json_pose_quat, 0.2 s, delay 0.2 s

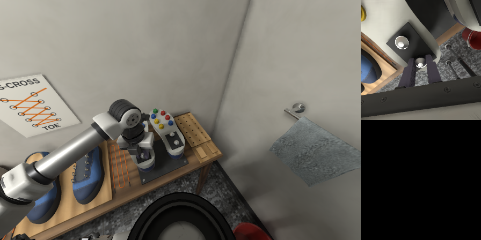R 504 156 176, 0 0 -100, 0 -100 0, 21. Base. Camera 250 2 640, 70 1 -72, 2 -100 0
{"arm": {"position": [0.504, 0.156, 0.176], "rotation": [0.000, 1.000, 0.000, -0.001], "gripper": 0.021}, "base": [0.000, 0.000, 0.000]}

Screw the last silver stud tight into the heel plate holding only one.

{"arm": {"position": [0.504, 0.156, 0.175], "rotation": [0.000, 0.990, -0.142, -0.001], "gripper": 0.036}}
